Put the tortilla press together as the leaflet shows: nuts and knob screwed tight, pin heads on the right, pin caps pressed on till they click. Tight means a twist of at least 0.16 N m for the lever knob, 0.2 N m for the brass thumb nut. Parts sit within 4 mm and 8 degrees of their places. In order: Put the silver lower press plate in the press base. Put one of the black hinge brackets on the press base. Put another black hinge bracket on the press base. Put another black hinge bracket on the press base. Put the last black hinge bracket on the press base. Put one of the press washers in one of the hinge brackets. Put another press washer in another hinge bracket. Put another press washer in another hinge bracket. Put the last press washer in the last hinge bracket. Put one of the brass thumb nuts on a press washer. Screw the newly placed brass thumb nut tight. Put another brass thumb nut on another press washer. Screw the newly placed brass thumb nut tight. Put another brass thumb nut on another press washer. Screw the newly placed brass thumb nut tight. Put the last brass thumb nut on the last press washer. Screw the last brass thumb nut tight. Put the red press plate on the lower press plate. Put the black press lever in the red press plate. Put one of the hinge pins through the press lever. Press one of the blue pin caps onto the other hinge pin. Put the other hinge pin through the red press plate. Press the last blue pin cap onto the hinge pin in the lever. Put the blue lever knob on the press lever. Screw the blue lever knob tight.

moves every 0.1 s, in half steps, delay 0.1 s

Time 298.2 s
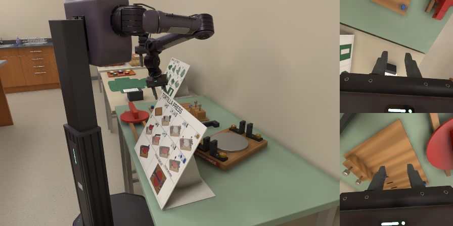C521 R481602581517597517402515509045e533507538 L456571659499600500417499445035e388475662

R388536532480460514500
R391536531482462514500
R397534531485468514500
R405530528488474511500e435530557
R427522521493484507500e447516544
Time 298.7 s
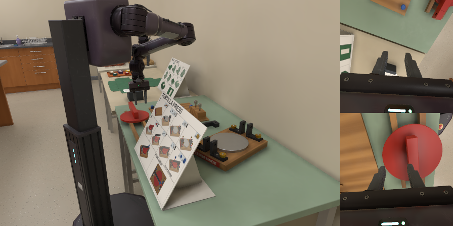C521 R449613591502600501404502472045e511517566 L456571659499600500417499445035e388475662

R454512512499494504500e469512523
R480506504501498501500
R496500499
hold
hold
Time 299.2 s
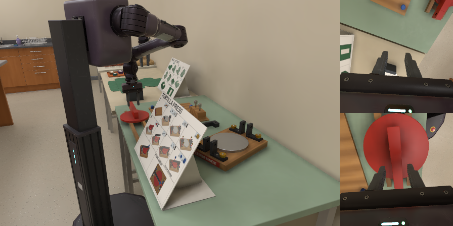C521 R443615593500600500405500469045e507519569 L456571659499600500417499445035e388475662

hold
hold
R500500497
hold
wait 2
R500514494
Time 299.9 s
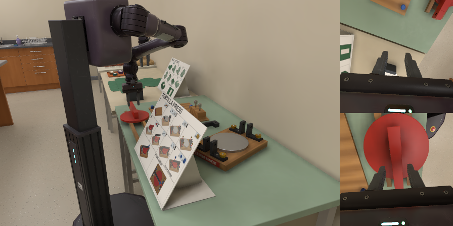C521 R443615593500600500405500469045e507519569 L456571659499600500417499445035e388475662

R501528493499500499500
R500540494
R498546496
R498540496
R501528496
